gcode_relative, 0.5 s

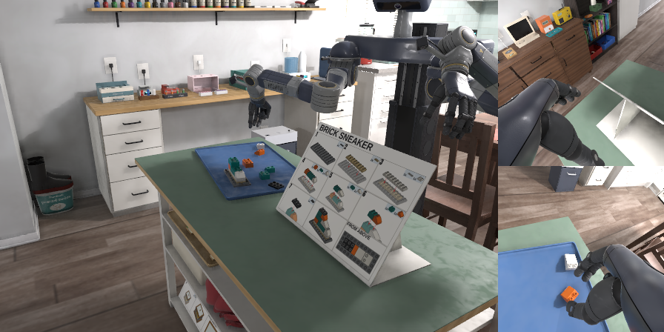R 359 -435 140, 17 -9 -98, -89 -43 -12, 38, tips 15 20 125, 24 73 126, 6 73 125, -10 40 66, -21 39 60. L 441 369 315, 34 -17 -93, -56 -83 -5, 96, tips 15 12 123, 21 -106 124, 4 -106 125, -13 -107 122, -28 -104 102. Base. Camera 1365 814 569, -58 -73 -36, -78 62 -1

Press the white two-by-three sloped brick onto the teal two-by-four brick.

T1 G91 G1 X-50.9 Y-32.7 Z-28.0 A14.8 B8.1 C-32.7 S38.2
T2 G91 G1 X-0.1 Y-0.5 Z0.2
